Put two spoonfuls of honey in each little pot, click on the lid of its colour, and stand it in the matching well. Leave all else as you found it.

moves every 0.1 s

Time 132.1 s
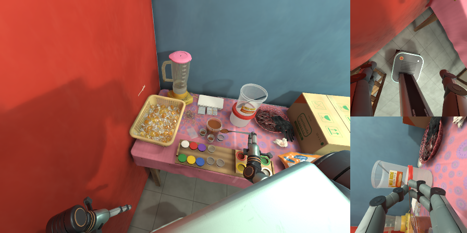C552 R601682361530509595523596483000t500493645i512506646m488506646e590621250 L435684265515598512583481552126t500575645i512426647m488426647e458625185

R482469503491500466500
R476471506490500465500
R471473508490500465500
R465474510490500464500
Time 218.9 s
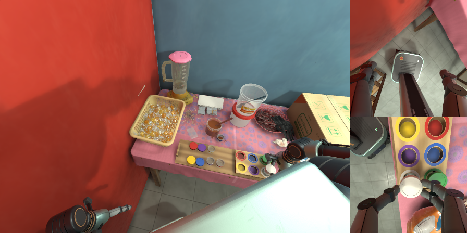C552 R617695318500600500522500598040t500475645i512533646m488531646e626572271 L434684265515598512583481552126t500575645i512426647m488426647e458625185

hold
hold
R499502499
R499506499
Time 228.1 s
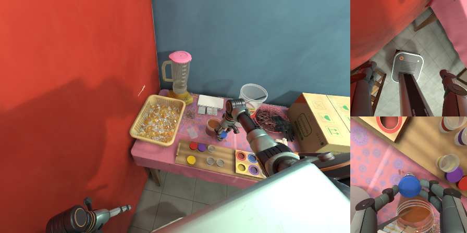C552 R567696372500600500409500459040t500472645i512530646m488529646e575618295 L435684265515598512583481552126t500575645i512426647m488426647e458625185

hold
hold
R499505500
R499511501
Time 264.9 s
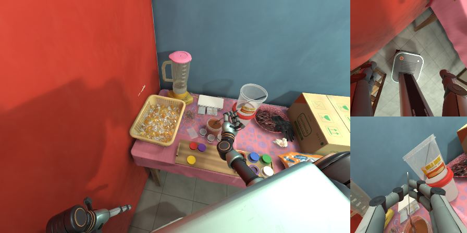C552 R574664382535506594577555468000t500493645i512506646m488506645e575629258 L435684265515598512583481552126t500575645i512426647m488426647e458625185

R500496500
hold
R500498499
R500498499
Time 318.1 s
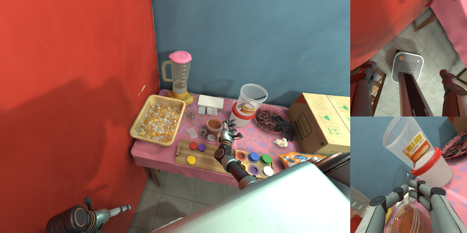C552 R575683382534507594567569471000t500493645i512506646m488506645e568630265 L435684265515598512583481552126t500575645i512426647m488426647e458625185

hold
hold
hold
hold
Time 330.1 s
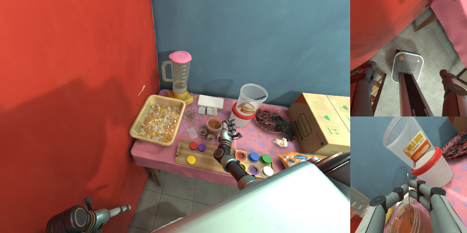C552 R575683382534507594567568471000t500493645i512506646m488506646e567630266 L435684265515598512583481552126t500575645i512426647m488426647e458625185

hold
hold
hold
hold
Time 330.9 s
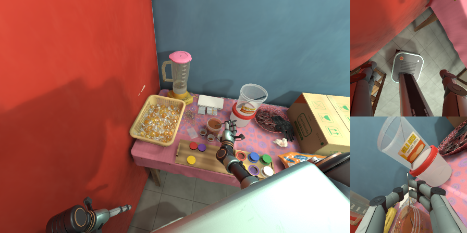C552 R578683381533508594556578474000t500493645i512506646m488506646e569630265 L435684265515598512583481552126t500575645i512426647m488426647e458625185

R519506494508500528500
R521510493509500533500
R517508494510500533500
R512503496509500530500
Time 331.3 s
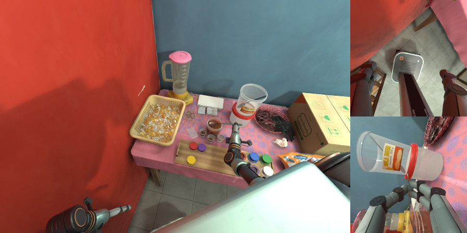C552 R585687379529509595517598485000t500493645i512506646m488506646e574628265 L435684265515598512583481552126t500575645i512426647m488426647e458625185

R507496497506500522500
R504491498504500515500
R502484498502500508500
R501480499
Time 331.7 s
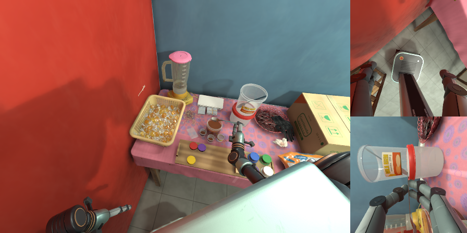C552 R587683379527510596497599490000t500493645i512506646m488506646e579627262 L435684265515598512583481552126t500575645i512426647m488426647e458625185

R501479499
R500480499
R500483499
R501488499
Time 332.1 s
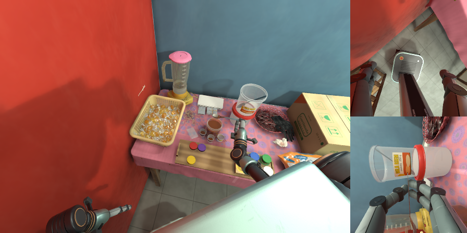C552 R587675379527510596498599490000t500493645i512506646m488506646e584625258 L435684265515598512583481552126t500575645i512426647m488426647e458625185

R500493499
hold
hold
R500499499
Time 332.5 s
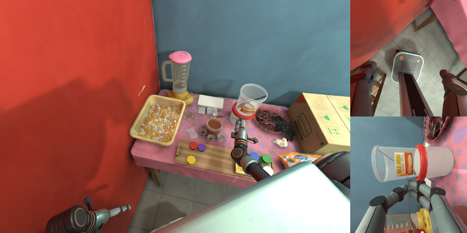C552 R587675379527510596498599490000t500493645i512506646m488506646e585625258 L435684265515598512583481552126t500575645i512426647m488426647e458625185

hold
hold
hold
hold
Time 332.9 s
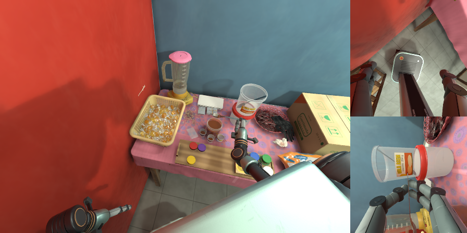C552 R587675379527510596498599490000t500493645i512506646m488506646e585625258 L435684265515598512583481552126t500575645i512426647m488426647e458625185

hold
R500500499499500496500
R500501499498500492500
R499506499497500486500
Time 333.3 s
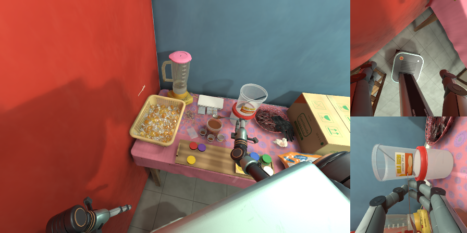C552 R587675379528510595505599488000t500493645i512506646m488506646e584625258 L435684265515598512583481552126t500575645i512426647m488426647e458625185

R496509500495500481500
R492505501492500473500
R487499503491500467500
R480502504490500465500
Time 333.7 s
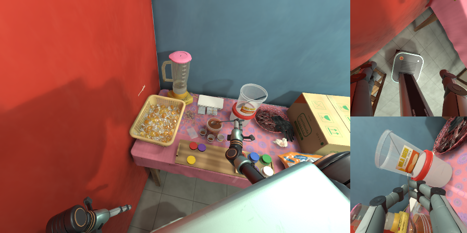C552 R584678379532508594544587477000t500493645i512506646m488506646e579627260 L435684265515598512583481552126t500575645i512426647m488426647e458625185

R476508506491500469500
R478511505494500478500
R484511504497500488500
R491509501499500496500
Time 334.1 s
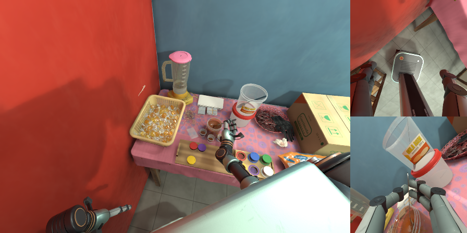C552 R576682382534506594566569471000t500493645i512506646m488506646e569630265 L435684265515598512583481552126t500575645i512426647m488426647e458625185

R498504500500500502500
R505500498502500507500
R510498496504500513500
R517503493507500524500
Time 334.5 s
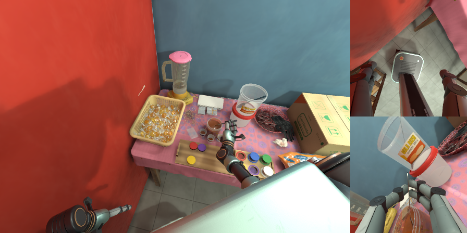C552 R578683381533508594556579474000t500493645i512506646m488506646e569630265 L435684265515598512583481552126t500575645i512426647m488426647e458625185

R523507492510500535500
R522497493511500539500
R518481495511500540500
R510470496508500529500
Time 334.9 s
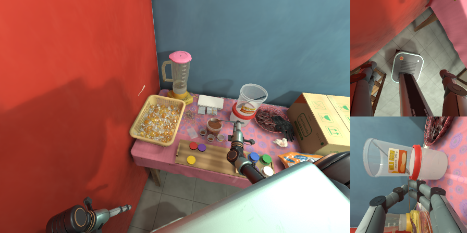C552 R586680379528510595506599488000t500493645i512506646m488506646e579627261 L435684265515598512583481552126t500575645i512426647m488426647e458625185

R505468497505500516500
R502474498
R501482499
R500490500
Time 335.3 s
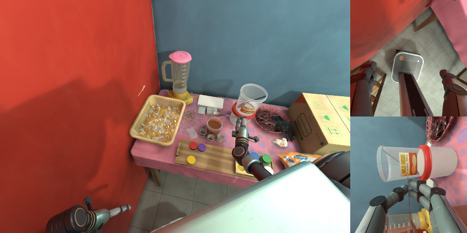C552 R587671378527510596498599490000t500493645i512506646m488506646e587624257 L435684265515598512583481552126t500575645i512426647m488426647e458625185

hold
hold
hold
hold
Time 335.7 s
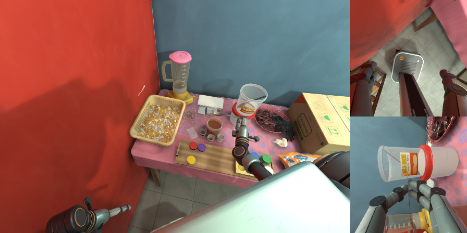C552 R587670379528510596498600490000t500493645i512506646m488506646e587623257 L435684265515598512583481552126t500575645i512426647m488426647e458625185

R499498499
hold
hold
R500508499499500497500
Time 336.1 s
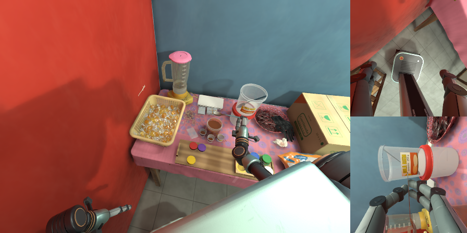C552 R587670379528510596499600490000t500493645i512506646m488506646e587623256 L435684265515598512583481552126t500575645i512426647m488426647e458625185

R500517499498500492500
R498519499496500486500
R496513500495500481500
R492505501492500474500
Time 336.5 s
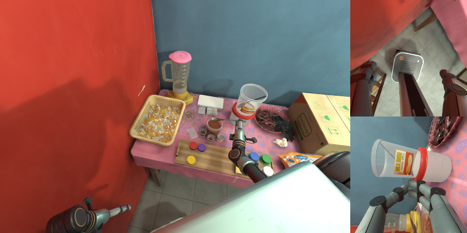C552 R587677378529509595517598485000t500493645i512506646m488506646e582626259 L435684265515598512583481552126t500575645i512426647m488426647e458625185

R487499503490500467500
R480501504490500465500
R477508505491500469500
R478511505494500478500
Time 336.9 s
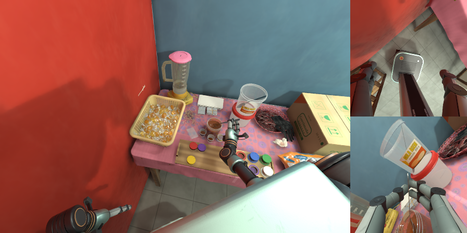C552 R578680381534508594561574472000t500493645i512506646m488506646e573629262 L435684265515598512583481552126t500575645i512426647m488426647e458625185

R483511504497500488500
R491508502
R497505500500500501500
R502501498501500505500
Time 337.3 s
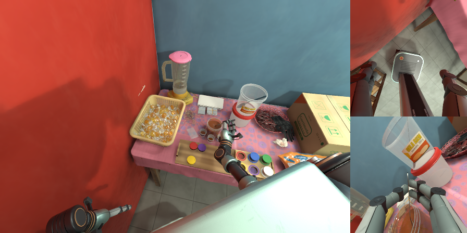C552 R575683382534507594565570471000t500493645i512506646m488506646e568630265 L435684265515598512583481552126t500575645i512426647m488426647e458625185

R505499497502499507500
R509499497503499510500
R511500496504500513500
R512501496504500515500
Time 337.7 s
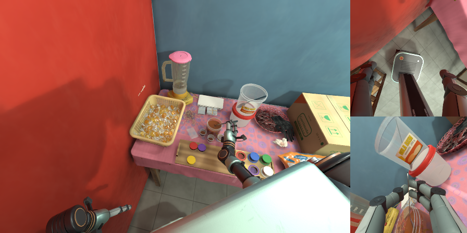C552 R579683381532508594553581475000t500493645i512506646m488506646e570629264 L435684265515598512583481552126t500575645i512426647m488426647e458625185

R512503496505500517500
R511506496506500520500
R512508496506500522500
R511510496507500525500
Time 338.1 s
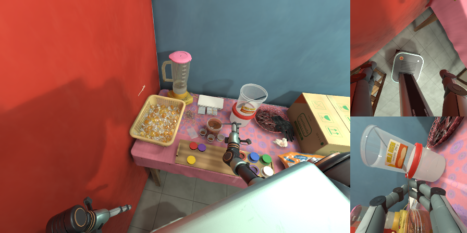C552 R584686379530509595527595482000t500493645i512506646m488506646e574628264 L435684265515598512583481552126t500575645i512426647m488426647e458625185

R510510496507501526500
R507502497506501522500
R504493498505500516500
R502483498503500509500
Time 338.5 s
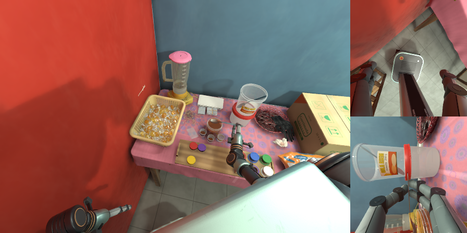C552 R586687379527510596499600490000t500493645i512506646m488506646e576628264 L435684265515598512583481552126t500575645i512426647m488426647e458625185

R502476498
R501475499
R501477499
R500481499
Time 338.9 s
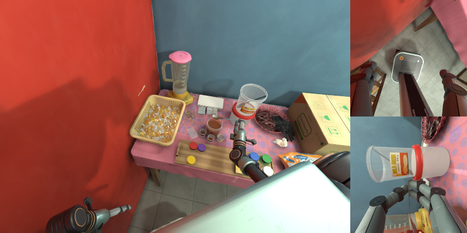C552 R587677378528510596497599490000t500493645i512506646m488506646e582626259 L435684265515598512583481552126t500575645i512426647m488426647e458625185

R500486499
R500492499
hold
R500498499
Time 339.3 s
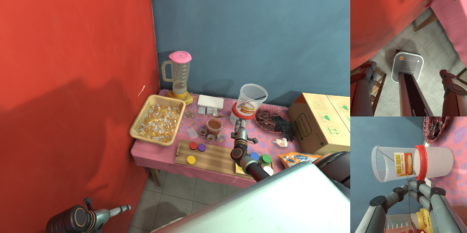C552 R587675378528510596498599490000t500493645i512506646m488506646e584625258 L435684265515598512583481552126t500575645i512426647m488426647e458625185

hold
hold
R500501499499500496500
R500504499498500491500
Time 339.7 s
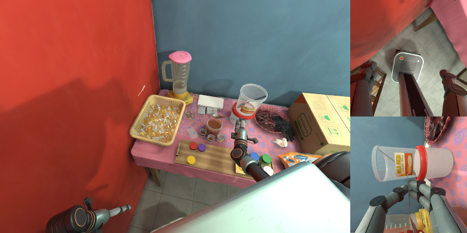C552 R587675378528510596502599489000t500493645i512506646m488506646e584625258 L435684265515598512583481552126t500575645i512426647m488426647e458625185

R500506500496500486500
R498506500494500480500
R493502501492500473500
R488499502491500468500
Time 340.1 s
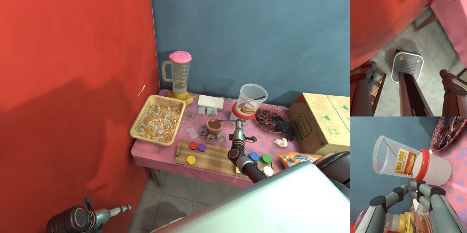C552 R586677379531509595533592480000t500493645i512506646m488506646e581626259 L435684265515598512583481552126t500575645i512426647m488426647e458625185

R482502504491500466500
R478507505491500468500
R478510505493500476500
R483510504496500487500
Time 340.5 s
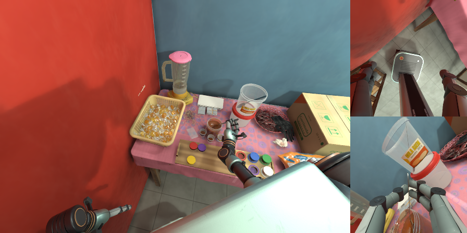C552 R578680381534507594566569471000t500493645i512506646m488506646e572629263 L435684265515598512583481552126t500575645i512426647m488426647e458625185

R493509501500499500500
R501508499503499509500
R508507497504500516500
R512505496506500521500
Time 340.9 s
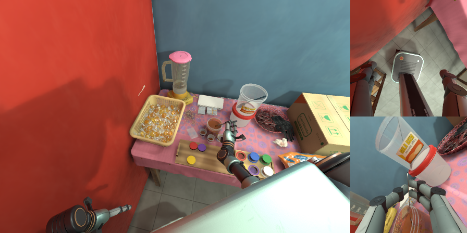C552 R578684381533508594555580474000t500493645i512506646m488506646e569630265 L435684265515598512583481552126t500575645i512426647m488426647e458625185

R516506495507500526500
R516510494508500528500
R514515495509500531500
R511519496510500534500
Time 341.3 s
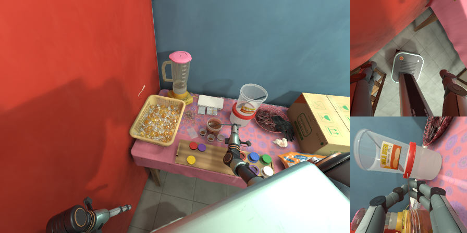C552 R585690379529509595517597485000t500493645i512506646m488506646e573629266 L435684265515598512583481552126t500575645i512426647m488426647e458625185

R508514497508500530500
R504500498506501522500
R502485498503501512500
R502475498501500504500
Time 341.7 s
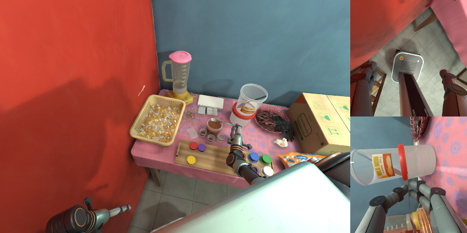C552 R586689378527510596490599492000t500493645i512506646m488506646e574628266 L435684265515598512583481552126t500575645i512426647m488426647e458625185

R502471498500500498500
R501469498499500495500
R501472499499500494500
R500478499499500496500
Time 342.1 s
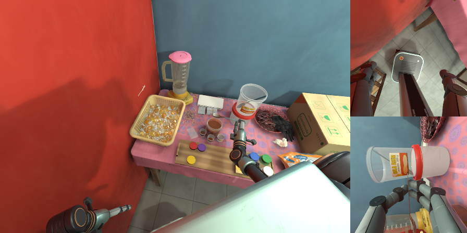C552 R587677379527510596496600491000t500493645i512506646m488506646e582626259 L435684265515598512583481552126t500575645i512426647m488426647e458625185

R500485499499500497500
hold
hold
R500499499501500500500
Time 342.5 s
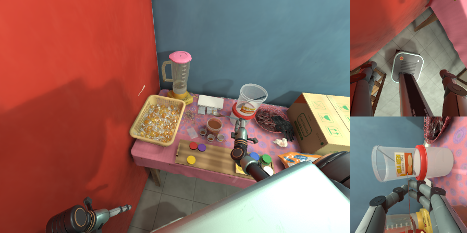C552 R587675378527510596498599490000t500493645i512506646m488506646e585625258 L435684265515598512583481552126t500575645i512426647m488426647e458625185

hold
hold
hold
hold
